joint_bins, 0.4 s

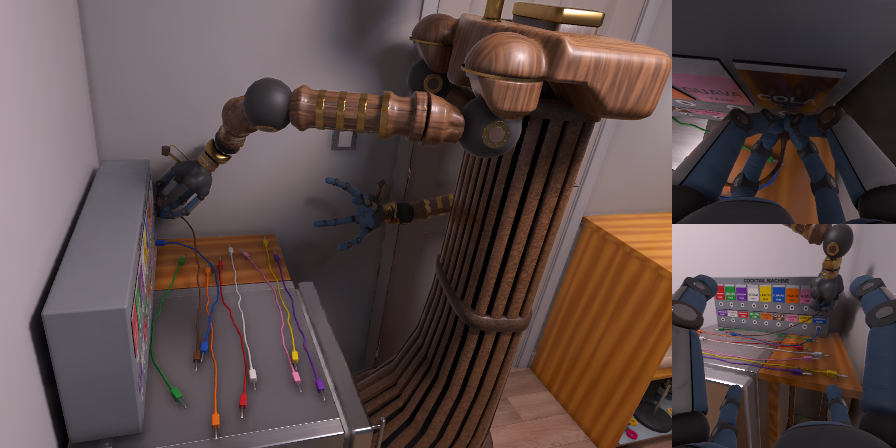R joints 5 -59 10 125 134 -52 3, 318 -182 155, 88 45 17, 44 -59 -68, 195, tips 0 -110 179, 109 0 179, 0 109 179, -109 0 179. L joints -5 91 -120 75 54 -73 -112, 832 -118 164, 66 22 -72, 71 -52 48, 6, tips 0 11 174, 9 -1 174, 4 -15 177, -17 5 177. Torso joints 446. Base. Camera 485 1170 810, -11 -88 -45, -99 7 10

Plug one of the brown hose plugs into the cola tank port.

128 128 128 128 128 128 128 255 128 128 128 128 128 128 128 128 128 128 128 128 128 130 127 130 129 128 129 16 128 135 131 139 127 133 129 115 135 115 130 134 127 128 128 128
